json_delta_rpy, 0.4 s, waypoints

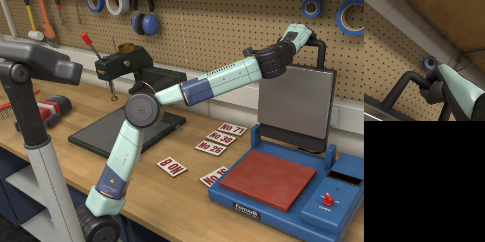R 311 -722 1353, 59 -59 -56, 40 -39 83, 0, tips 15 42 122, 21 48 124, 5 47 122, -12 48 122, -27 53 110. Camera -833 -266 1764, 88 -3 -48, -10 -99 -11

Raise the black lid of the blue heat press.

{"arm": {"position": {"x": 1.5, "y": -2.0, "z": -0.5}, "rotation": {"roll": 0.3, "pitch": 0.2, "yaw": -0.5}, "thumb": {"thumb_x": 2.5, "thumb_y": 17.0, "thumb_z": -7.5}, "index": {"index_x": -0.8, "index_y": -7.9, "index_z": -4.0}, "middle": {"middle_x": 0.1, "middle_y": -2.4, "middle_z": -1.3}, "ring": {"ring_x": 0.0, "ring_y": 0.4, "ring_z": 0.0}, "little": {"little_x": 0.0, "little_y": -2.0, "little_z": -0.5}}}
